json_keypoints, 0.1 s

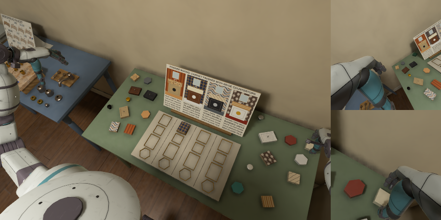R 838 -560 41, 0 0 -100, 100 -8 0, 66, tips 22 15 153, 34 101 155, 9 101 154. L 438 673 484, 0 0 -100, -100 0 0, 119, tips 21 14 152, 34 -129 154, 9 -130 154. Base. Camera 160 -197 1143, 41 35 -84, 49 -86 -13
{"right": {"points": [838.1, -559.6, 161.4, 795.2, -556.4, 41.4, 880.8, -563.2, 41.3], "thumb": [21.6, 14.9, 153.2], "index": [33.6, 101.2, 154.7], "middle": [9.1, 101.2, 154.2]}, "left": {"points": [438.2, 672.6, 603.7, 368.7, 673.2, 483.6, 507.7, 673.1, 483.7], "thumb": [21.4, 13.7, 151.9], "index": [33.9, -129.4, 153.7], "middle": [8.9, -130.1, 154.5]}, "base": [0.0, 0.0, 0.000]}

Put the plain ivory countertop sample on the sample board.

{"right": {"points": [838.5, -560.3, 148.3, 795.7, -557.2, 28.3, 881.6, -563.9, 28.4], "thumb": [21.6, 15.0, 153.2], "index": [33.5, 101.0, 154.7], "middle": [9.1, 101.0, 154.2]}, "left": {"points": [438.5, 672.5, 603.7, 369.1, 673.1, 483.7, 508.1, 673.0, 483.8], "thumb": [21.4, 13.6, 151.9], "index": [33.1, -129.5, 153.6], "middle": [9.0, -130.1, 154.5]}, "base": [-0.1, 0.0, 0.000]}
